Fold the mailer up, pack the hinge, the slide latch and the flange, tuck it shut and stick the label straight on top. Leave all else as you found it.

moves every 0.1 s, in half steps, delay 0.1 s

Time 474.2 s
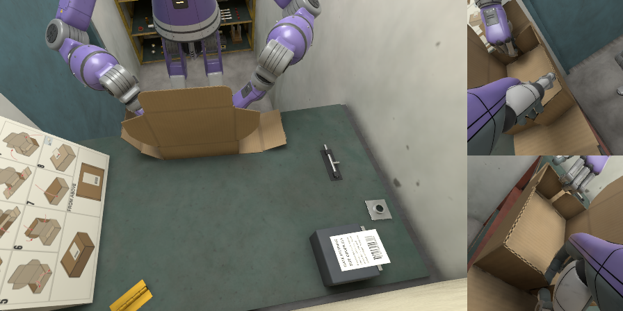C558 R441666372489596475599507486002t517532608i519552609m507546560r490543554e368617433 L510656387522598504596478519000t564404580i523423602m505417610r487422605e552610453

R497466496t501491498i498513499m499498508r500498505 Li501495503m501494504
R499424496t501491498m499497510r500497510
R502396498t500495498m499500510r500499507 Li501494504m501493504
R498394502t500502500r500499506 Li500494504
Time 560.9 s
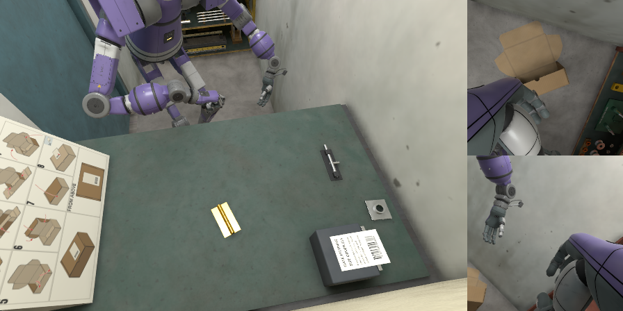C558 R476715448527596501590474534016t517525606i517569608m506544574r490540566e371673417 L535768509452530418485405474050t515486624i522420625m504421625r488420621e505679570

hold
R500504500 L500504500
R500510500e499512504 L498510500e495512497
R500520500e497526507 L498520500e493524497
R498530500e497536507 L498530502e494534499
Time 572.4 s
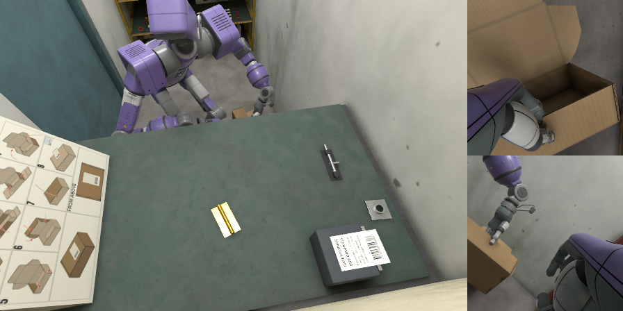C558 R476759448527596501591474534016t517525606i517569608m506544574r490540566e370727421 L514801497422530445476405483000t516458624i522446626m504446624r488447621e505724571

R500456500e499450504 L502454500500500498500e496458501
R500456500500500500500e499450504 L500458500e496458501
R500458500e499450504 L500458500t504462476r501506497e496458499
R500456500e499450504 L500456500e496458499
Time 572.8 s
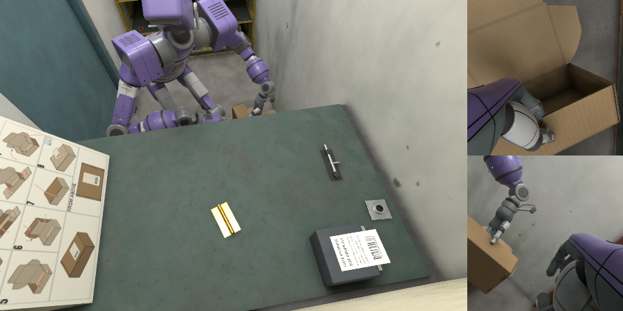C558 R476750448528596500590474534016t517525606i517569608m506544574r490540566e370717422 L514792497422530445475405483000t516458624i522446626m504446624r488447621e505715571

R500458500e499452504 L500458500e495460497
R500456500e499452504 L500456500e498460498
R500456500e498450502 L500456500e498458498
R500458500e498450502 L500458500e498458498
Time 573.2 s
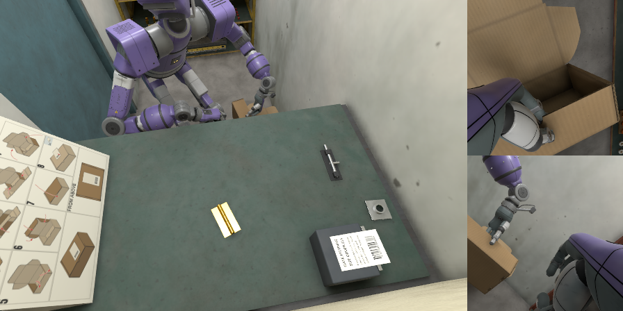C558 R476741448528596500590474534016t517525606i517569608m506544574r490540566e369707423 L514783497422530445475405483000t516458624i522446626m504446624r488447621e504706571

R500456500e498452502 L500456500e498458498
R502456500e499454504 L500456498e498460498
R502456500e499452504 L500456500e498458498
R500456500e498452502 L500456500e498458498
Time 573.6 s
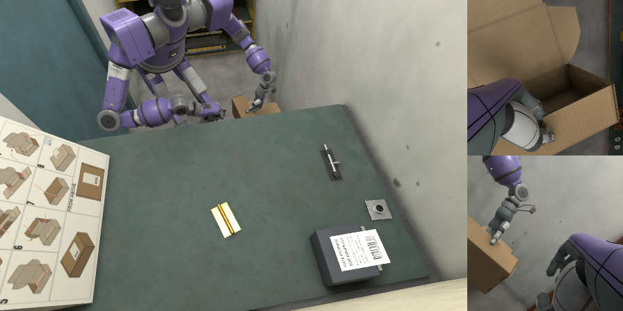C558 R476732448528596500590474534016t517525606i517569608m506544574r490540566e369697423 L514774497422530445475405483000t516458624i522446626m504446624r488447621e503698571

R500456500e498452500 L500456500e498460500
R500458500e498454500 L500456500e498460500
R500460500e498456502 L500460500e498462498
R500456500e498454502 L500454500t503462477i497530483r501505498e498458500
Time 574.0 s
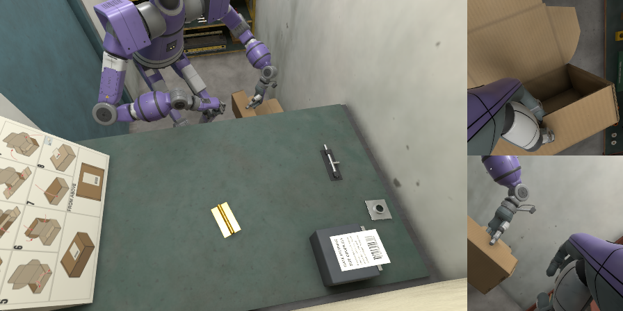C558 R476723448528596500590474534016t517525606i517569608m506544574r490540566e369688424 L515765497422530445475405483000t516458624i522446626m504446624r488447621e503690571

R500454498e500454500 L500452500e498458502
R500456500e500456500 L500454500e498460502
R500460500e500458500 L502460500e500462500
R500460500e498458502 L500460500e500462498
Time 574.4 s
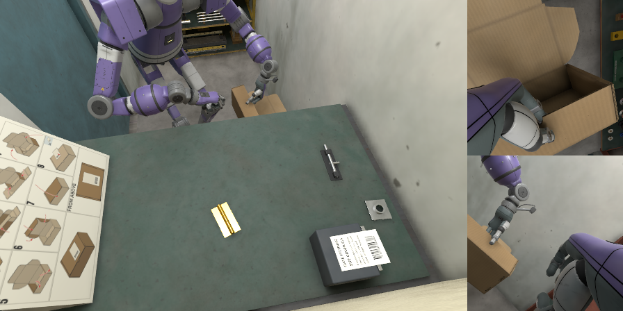C558 R476714448528596500590474534016t517525606i517569608m506544574r490540566e369679424 L515756497422530445475405483000t516458624i521446626m504447624r488447621e502682571

R500456500e498456502 L500458500e500460500
R500456500e500456500 L500456500e498460500
R500456500e500456500 L500454500e498460500
R500454498e500456500 L500454500e498458502
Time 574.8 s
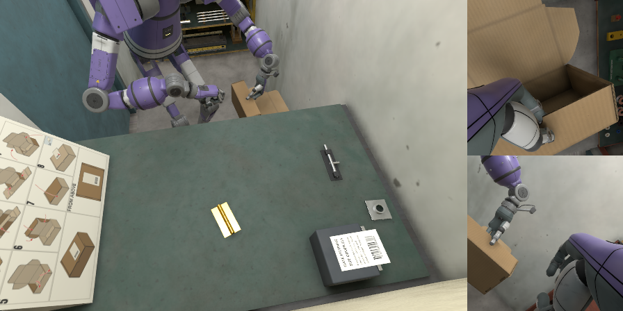C558 R476706448528596500590474534016t517525606i517569608m506544574r490540566e369670424 L515747497422530445475405483000t516458624i521446626m504447624r488447621e502673571

R500452498e500454500 L500454500e500458500
R500454500e500454500 L500456500e500458500
R500458500e500454500 L500456500e498458500
R500454500e500454500 L500452500e498458500
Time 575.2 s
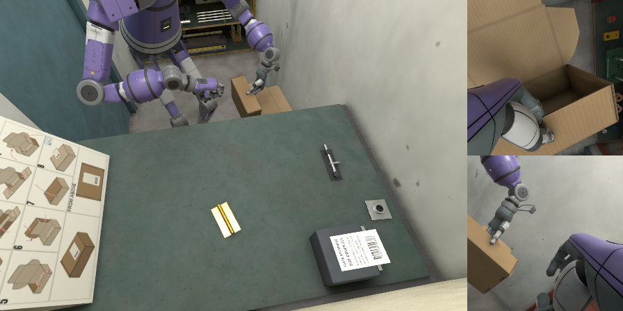C558 R476696448528596500590474534016t517525606i517569608m506544574r490540566e369661424 L515738497422530445475405483000t516458624i521446626m504447624r488447621e502665571

R500454500e500454500 L500454500e498458500
R500454500e500454502 L500454500e498458500
R500458500e500454502 L500456500e498458498
R500460500e498452502 L500460500e497460496
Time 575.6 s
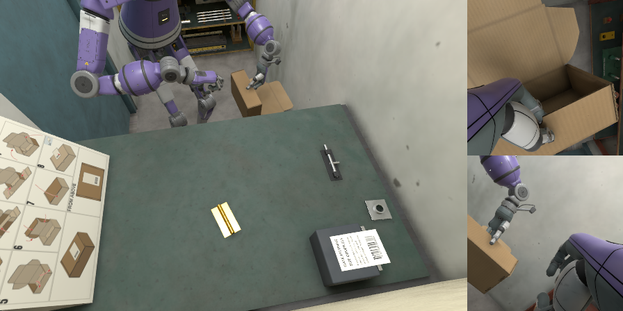C558 R476687448528596500590474534016t517525606i517569608m506544574r490540566e369651424 L515729497422530445475405483000t516458624i521446626m504447624r488447621e501656571

R500466502e499452504 L498466500e496462493
R498472502e499456506 L498472502500500502500e496464491
R498480502e499468504 L498480502e496474493
R498488500e498482502 L498488502e497486496
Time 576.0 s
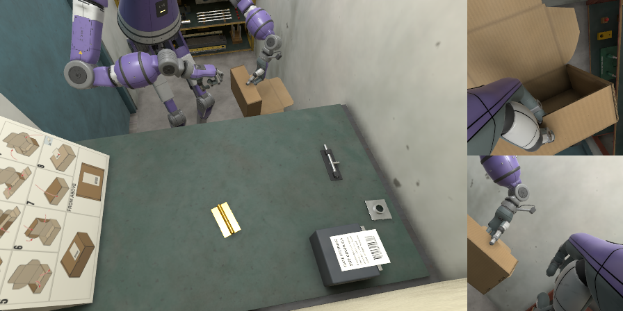C558 R476681448528596500590474534016t517525606i517569608m506544574r490540566e369642425 L514723497422530445476404483000t516458624i521446626m504447624r488447621e500649570

Re500496502 Lt503463478i497531482
R500496500500500500500 L500496500
hold
hold
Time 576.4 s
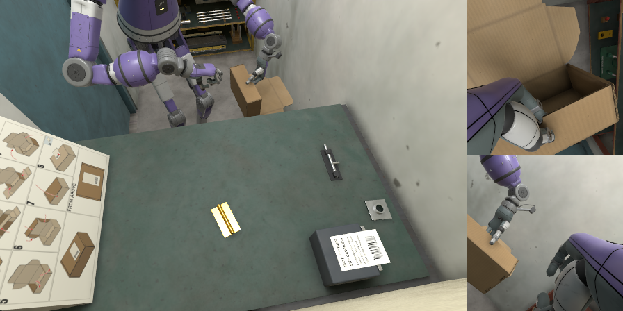C558 R476681448527596500590474534016t517525606i517569608m506544574r490540566e369642425 L514723498422530445476404483000t516458624i521446626m504447624r488447621e500649570

R485540495496504509500 L491478496501516496500
R468582492492508520500 L480460492503530493500
R458606492491510524500 L475448489502538491500
R459600490488510523500 L475450489502538491500
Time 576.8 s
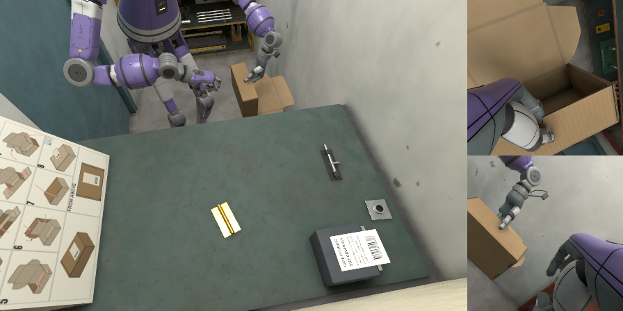C558 R470694447517598496594485531016t517525606i517569608m506544574r490540566e367644429 L510716497415534459469406486000t516458624i521446626m504447624r488447621e503646571

R459602490488510523500 L476450491500538490500
R461602490489510525500 L478450490500538490500
R459606490489510525500 L480448490500538490500
R461604490488510523500 L481450488500538488500
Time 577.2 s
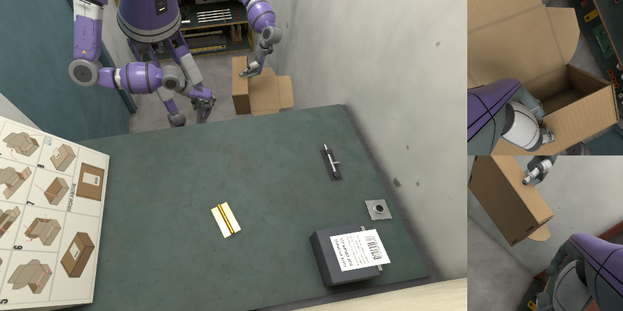C558 R462716445499599488597504525016t517525606i517569608m506544574r490540566e367649435 L505707496410540483460409495000t516458624i521446626m504447624r488447621e508643570

R459606490488510523500 L483448489498538488500
R461602490489510525500 L485448489498536488500
R459604490489510525500 L487448488495536487500
R463596491488508523500 L489448488495536487500
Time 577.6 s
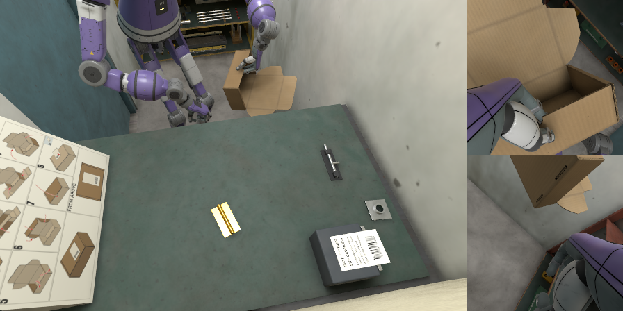C558 R452738442481596481596522517016t517525606i517569608m506544574r490540566e372654442 L502696495413549505452413509000t516458624i521446626m504447624r488447621e513641567

R474560495493506514500 L491448487493536487500
R489524498 L493446487493536487500
L496448489491536487500
L495446487489536488500
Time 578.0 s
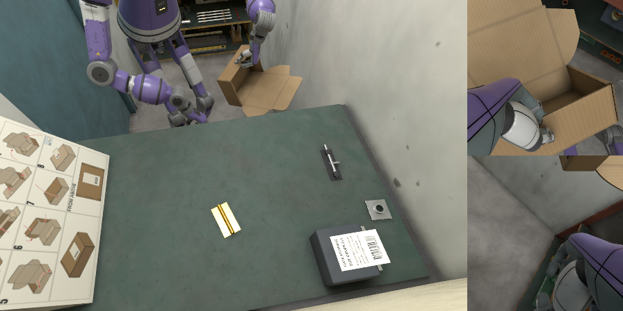C558 R449745442475594479595529513016t517525606i517569608m506544574r490540566e374656445 L501686493422558524448419526000t516458624i521446626m504447624r488447621e518639564

L499446486489534486500
L502446487487534486500e529476482
L503446487487534486500e536466487
L505446487485534489500
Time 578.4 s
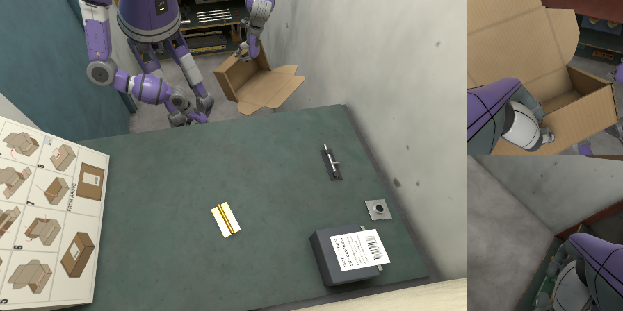C558 R449745441475594479595529513016t517525606i517569608m506544574r490540566e374656445 L502676491435567536449427546000t516458624i521446626m504447624r488447621e523634560

L507446486483534489500t502463478i497531481
L509448486483532489500e526472489
L511446485482532489500e531462492
L511448485482532491500e527464492
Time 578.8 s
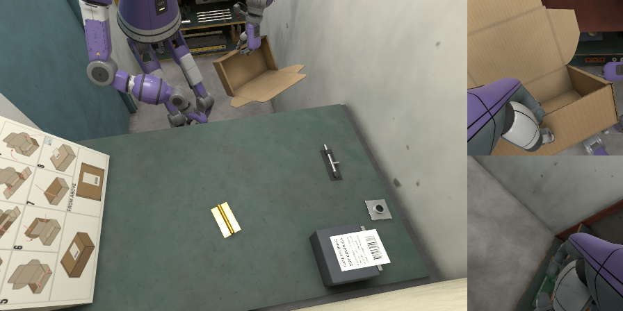C558 R449745442475594479595529513016t517525606i517569608m506544574r490540566e374656445 L504665488450576541457437565000t516458624i521446626m504447624r488447621e529628558

L515446485480534492500
L517448484480532494500
L519448482478532494500
L519450482478532494500
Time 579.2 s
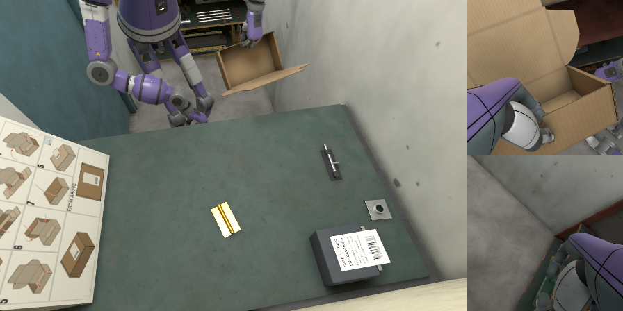C558 R449745442475594479595528513016t517525606i517569608m506544574r490540566e374656445 L508655485464584540472449582000t516458624i521446626m504447624r488447621e532623556

L521450481479532496500
L525448481477532499500
L526448478477532499500
L526450478477532499500
